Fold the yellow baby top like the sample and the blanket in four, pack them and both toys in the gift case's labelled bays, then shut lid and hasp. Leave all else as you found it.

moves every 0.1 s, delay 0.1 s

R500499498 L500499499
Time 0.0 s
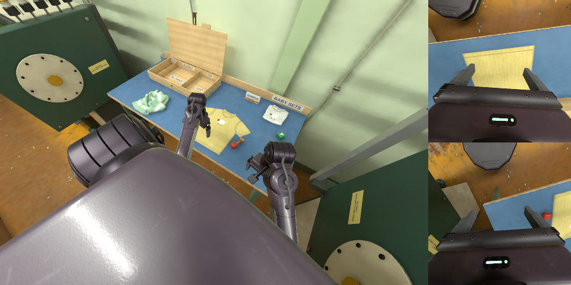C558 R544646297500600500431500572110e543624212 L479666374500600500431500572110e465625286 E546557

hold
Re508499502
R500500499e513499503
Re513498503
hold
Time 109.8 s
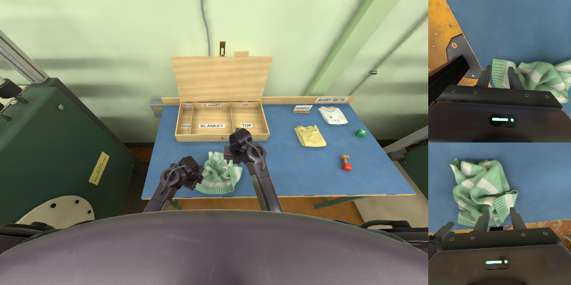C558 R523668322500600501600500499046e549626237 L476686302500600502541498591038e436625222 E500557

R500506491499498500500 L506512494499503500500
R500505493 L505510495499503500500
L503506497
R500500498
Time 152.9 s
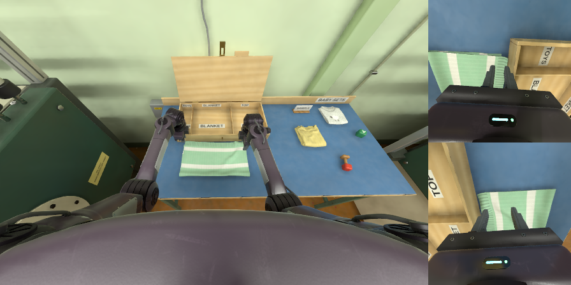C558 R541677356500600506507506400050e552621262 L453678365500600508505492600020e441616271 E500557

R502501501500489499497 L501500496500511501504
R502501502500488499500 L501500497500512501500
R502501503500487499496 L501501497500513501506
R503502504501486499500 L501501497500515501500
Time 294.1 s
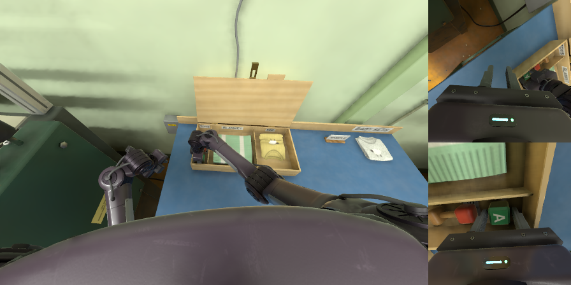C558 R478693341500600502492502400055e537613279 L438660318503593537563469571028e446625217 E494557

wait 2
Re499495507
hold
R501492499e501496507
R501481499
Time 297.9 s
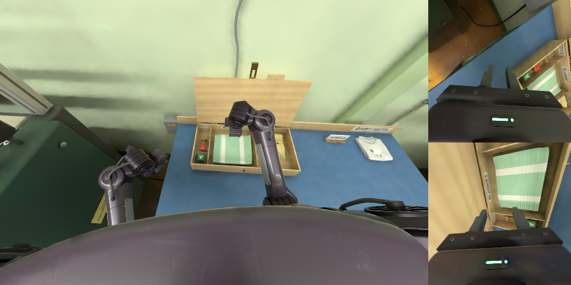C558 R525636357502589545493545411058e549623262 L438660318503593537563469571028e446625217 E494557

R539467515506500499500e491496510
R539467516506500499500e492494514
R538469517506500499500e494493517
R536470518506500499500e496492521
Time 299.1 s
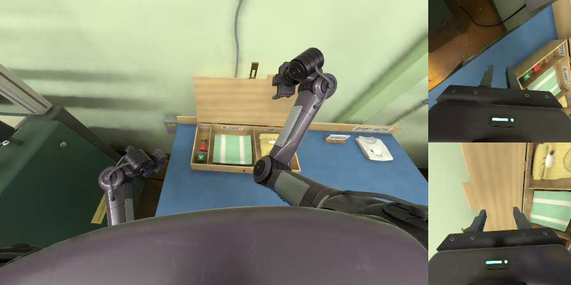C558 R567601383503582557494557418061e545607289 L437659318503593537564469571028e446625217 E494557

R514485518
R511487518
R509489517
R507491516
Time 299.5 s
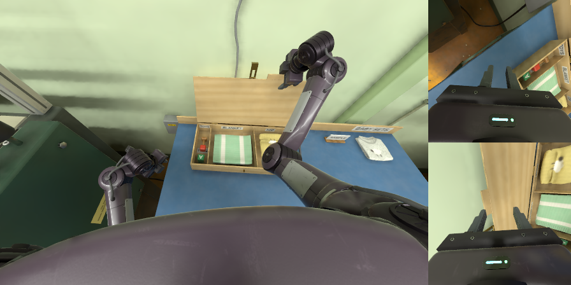C558 R572596391503582557494557418061e552601296 L437659318503593537564469571028e446625217 E494557

R505492515
R503493514
R501494512
R500496507
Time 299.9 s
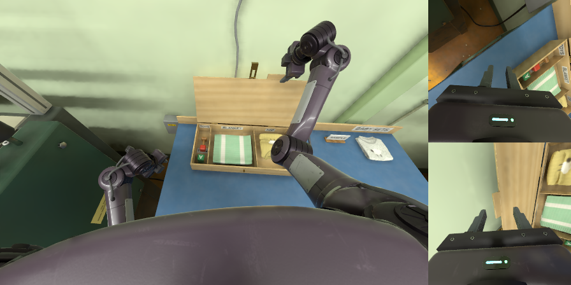C558 R574593398503582557494557418061e557596300 L437659318503593537564469571028e446625217 E494557

hold
hold
R500498498
hold
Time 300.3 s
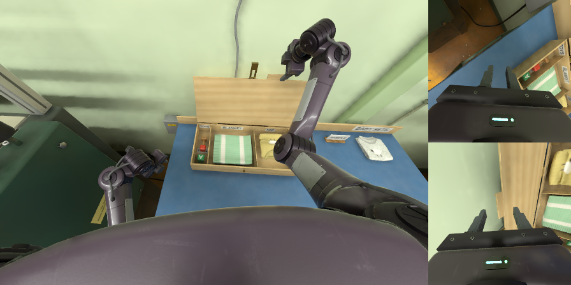C558 R574593399503582558494558418061e558596300 L437659318503593537564469571028e446625217 E494557

R499498499
hold
R499498498
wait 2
R499504502500499500495
R499510505500499500489
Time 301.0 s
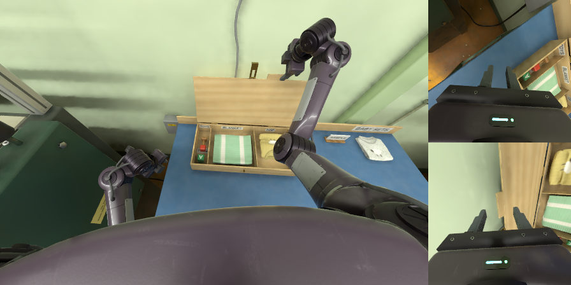C558 R573593399503582558494558419061e559596300 L437659318503593537564469571028e446625217 E494557

R500515508
R499517509500500499486
R499517509
R499517509
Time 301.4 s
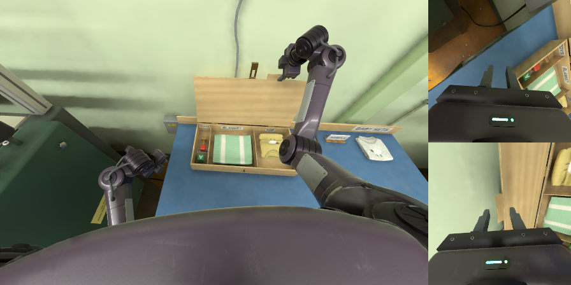C558 R573600403504582557495557418044e565597298 L437659318503593537564469571028e446625217 E494557

R499515508
R499511506
R499505502
R499501499
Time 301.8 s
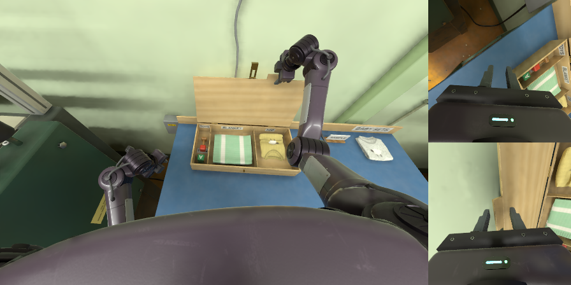C558 R573606407504582557495557418044e568597298 L437659318503593537564469571028e446625217 E494557

hold
hold
hold
R498497492501500500495
R498495485501500500493
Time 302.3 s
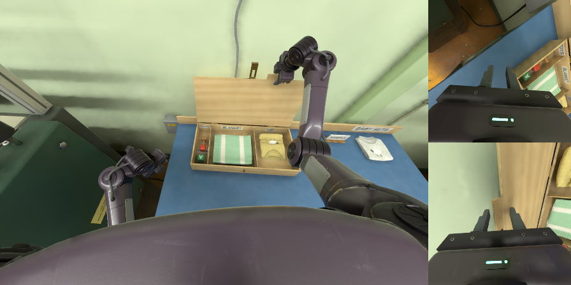C558 R573606407504582558495558418044e568598297 L437659317503593537564469571028e446625217 E494557

R497495480502500500500
R497496477503500499500
R497498474502499499494
R497500472502499500496
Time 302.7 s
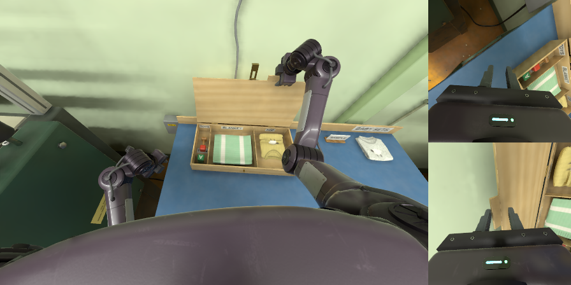C558 R572604399504579561495561421036e563604292 L437659317503593537564469571028e446625217 E494557

R497501470502500500500
R497502469502500499500
R497504467502500499500
R497505465503500500496
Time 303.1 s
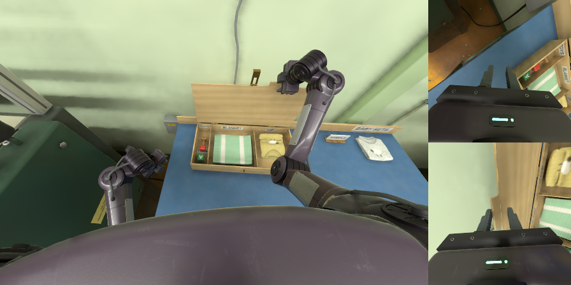C558 R572604386504576565496565424035e554612284 L437659318503593537564469571028e446625217 E494557

R497507464503500500500
R497509464503500500500
R498511464504500499500
R498512464504500499496
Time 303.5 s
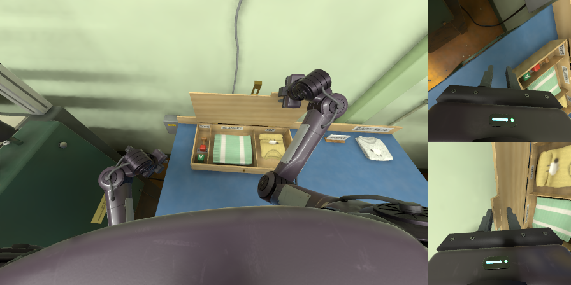C558 R571607371504572569495569428031e545619271 L437659318503593537564469571028e446625217 E494557

R498515464504500500500
R498516465504500500500
R499518465504500500500
R499520467504500500496
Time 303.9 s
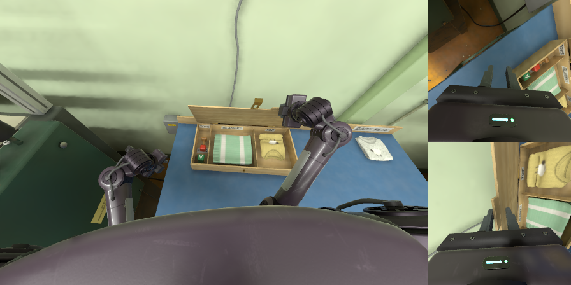C558 R570614356505567574496574433027e552626248 L438660318503593537564469571028e446625217 E494557

R498522468504499500500e571490416
R497523469504499500500e561475418
R497524472505499500500e544468429
R497525474505499500500
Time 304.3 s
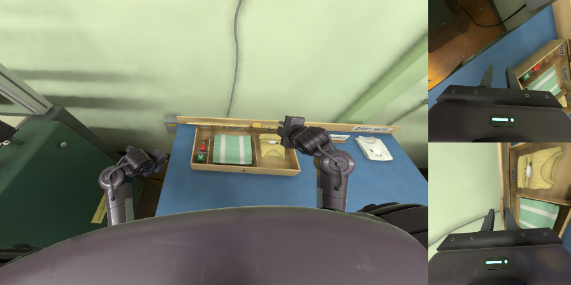C558 R568624342505563578496578437023e577617214 L437660318503593537564469571028e445625218 E494557

R498525476505500500500
R499524477504501499500
R500525479504501499500
R499524481504501499500
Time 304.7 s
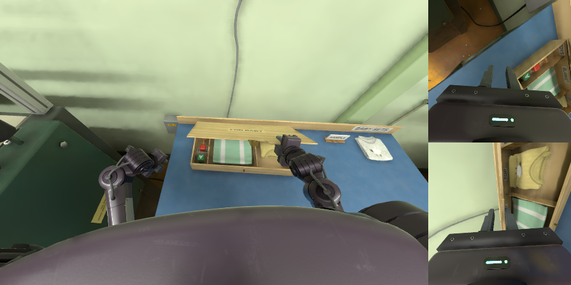C558 R568635332505558582497582442023e578607197 L437660318503593537564469571028e446625218 E494557

R499524483504500500500
R499523485503500500500
R499521488503500500500
R499519490503500500500
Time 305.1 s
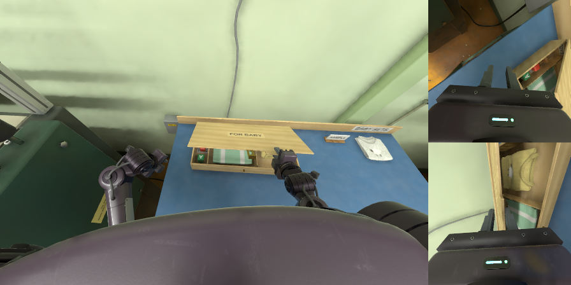C558 R568646326505553584497585447023e575602190 L437660318503593537564469571028e446625218 E494557

R499517491502500500500
R499515492502500500500
R500508495
R500502498
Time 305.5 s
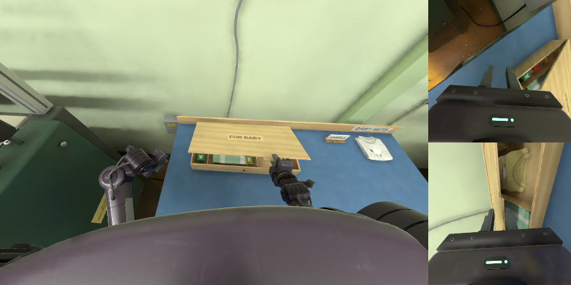C558 R567654322505550586497586450023e574601188 L437660318503593537564469571028e446625218 E494557

hold
hold
R500502499
R500507498501500500500
R500513496502500500500
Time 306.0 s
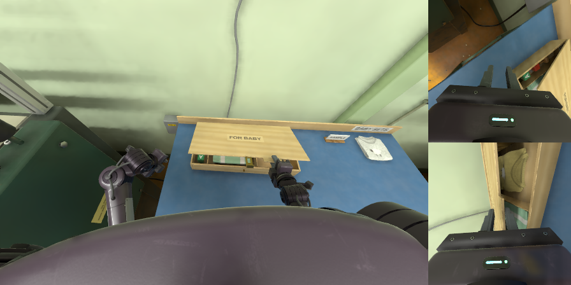C558 R568655322505550586497587450023e573601189 L437660319503593537564469571028e446625218 E494557

R500518494502500500500
R500521493503501500500
R499522493503501499500
R499521494503500499500
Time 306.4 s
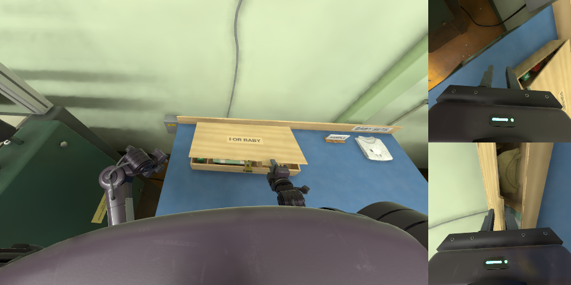C558 R568663320506547588497588453023e571603189 L437660319503593537564469571028e446625218 E494557

R499520495
R500517496502500500500
R500514497502500500500
R500511497
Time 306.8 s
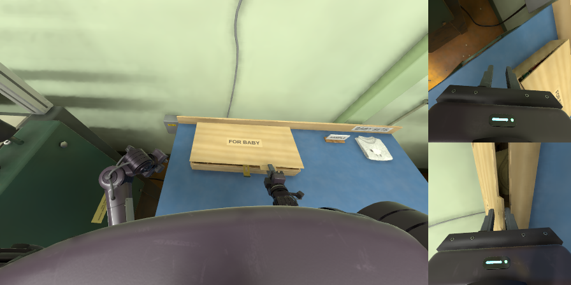C558 R567672319506544590497590456023e570605191 L437660318503593537564469571028e446625218 E494557

R500509498501500500500
R500507498
R500505499501500500500
R499504499
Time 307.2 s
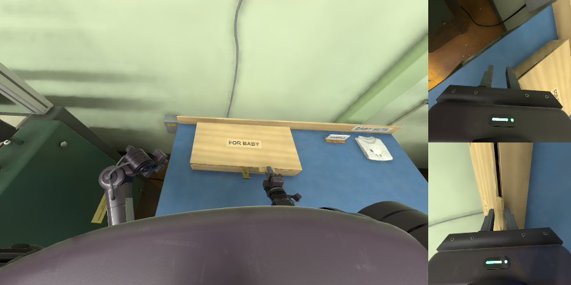C558 R567676318506543590497590458023e570606192 L437660318503593537564469571028e446625218 E494557

R499503499501500500504
R500503499
R500503499501500500508
R500503499
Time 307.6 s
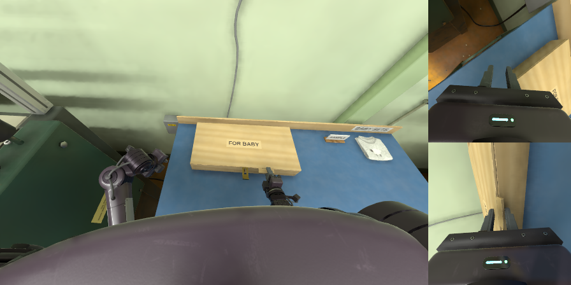C558 R567678318506541591497591459023e569606192 L437660318503593537564469571028e446625218 E494557

R499503498
hold
R500500499
hold
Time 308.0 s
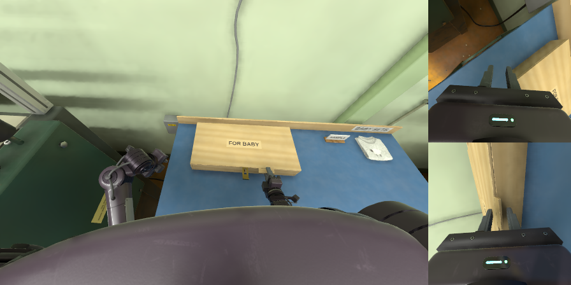C558 R567679318506541591497591459031e569607193 L437660318503593537564469571028e446625218 E494557

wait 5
R500500500
hold
hold
hold
R500496491
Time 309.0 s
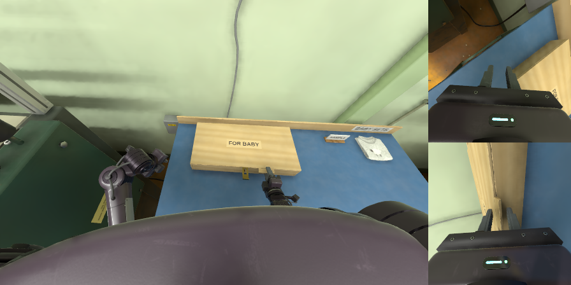C558 R567679318506541591497591459031e569607193 L437660318503593537564469571028e446625218 E494557

R499493483
R498491480
R498490482500500500497
R498491487498500500500
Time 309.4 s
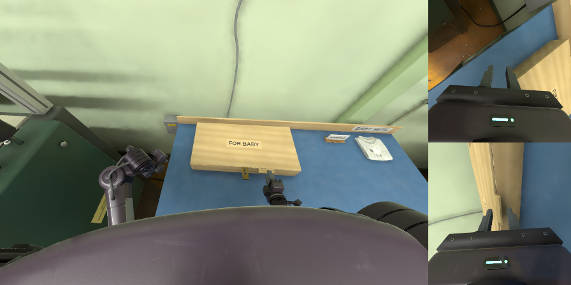C558 R567676311506541591497591459031e569601187 L437660318503593537564469571028e446625218 E494557

R496491492495500500493
R493489495493500500500e498491492
R491488495492500501495e497492492
R488488495491500501500e497493494
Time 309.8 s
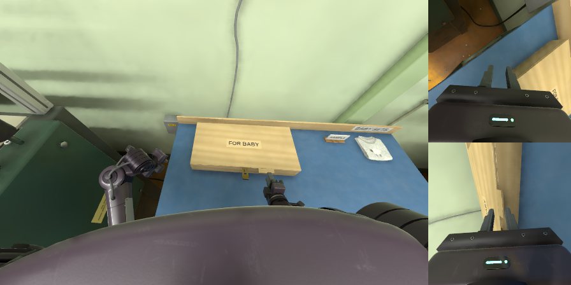C558 R564671308506550586497586450020e569597184 L437660318503593537564469571028e446625218 E494557

R485489495490500501494e496496496
R482490497489500501500e493500498
R479492499489499500495e490504501
R477493501489500500500
